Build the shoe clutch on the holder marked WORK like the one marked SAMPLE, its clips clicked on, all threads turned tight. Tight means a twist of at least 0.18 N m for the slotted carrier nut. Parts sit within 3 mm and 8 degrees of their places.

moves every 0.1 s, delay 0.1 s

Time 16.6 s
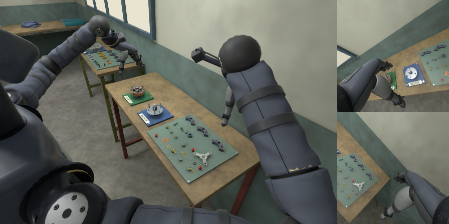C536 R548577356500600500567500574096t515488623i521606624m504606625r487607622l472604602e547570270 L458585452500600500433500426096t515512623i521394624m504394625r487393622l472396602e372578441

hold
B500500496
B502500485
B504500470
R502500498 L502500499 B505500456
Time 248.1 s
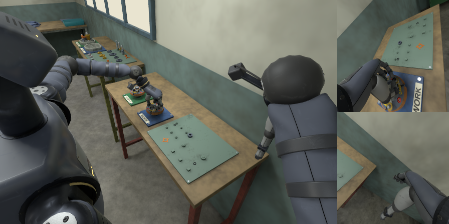C536 R563578326500600500583500556096t515488623i521606624m504606625r487607622l472604602e540570243 L482648461500600500404500528002t517466607i520443608m507455562r490457556l478458551e385582450

L500503500
L500503500
L500503500
L500503500
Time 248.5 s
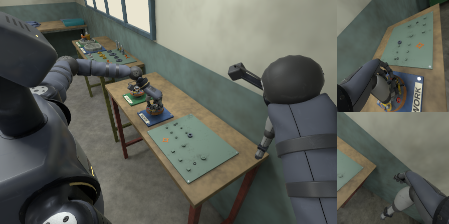C536 R563578326500600500583500556096t515488623i521606624m504606625r487607622l472604602e540570243 L482650462500600500404500528002t517466607i520443608m507455562r490457556l478458551e386582450

L500503500
L500503500
hold
hold
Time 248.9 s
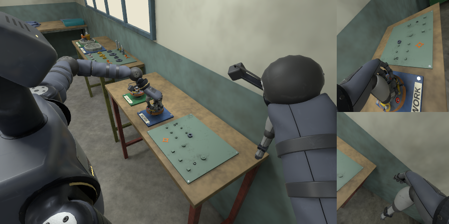C536 R562578326500600500583500556096t515488623i521606624m504606625r487607622l472604602e540570243 L482651461500600500404500528002t517466607i520443608m507455562r490457556l478458551e386583450

hold
L499503500t503486492i502513492m500500501
L499505500t504480488i503518488
L500507500
L500509500
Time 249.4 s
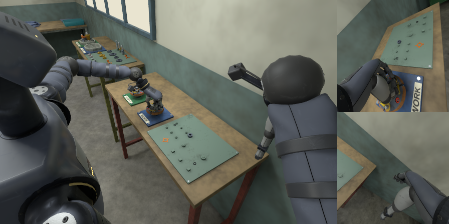C536 R562578326500600500583500556096t515488623i521606624m504606625r487607622l472604602e540570243 L482651462500600500404500528002t518466607i518443608m507455563r490457556l478458551e386583450

L499510500
L499512500
L499514500
L499515500t501479488m500500499e504501501
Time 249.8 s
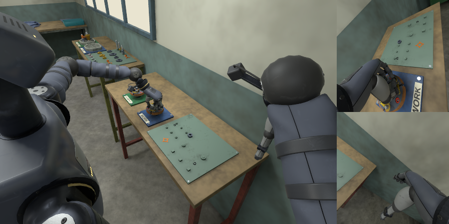C536 R562577326500600500583500556096t515488623i521606624m504606625r487607622l472604602e540570243 L482651462501600500404501527002t519466606i519443607m507455563r490457556l478458551e386583450

Le504499501
hold
L500512500
L500509500
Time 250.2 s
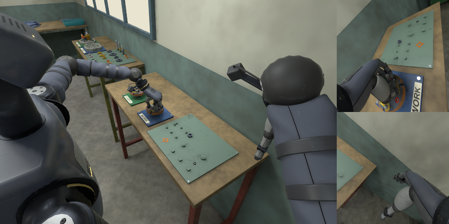C536 R562577326500600500583500556096t515488623i521606624m504606625r487607622l472604602e540570243 L482651462501600500404501527002t518466606i519443607m507455562r490457556l478458551e386582450

L500506500
L500503500
L500502500
L500500500
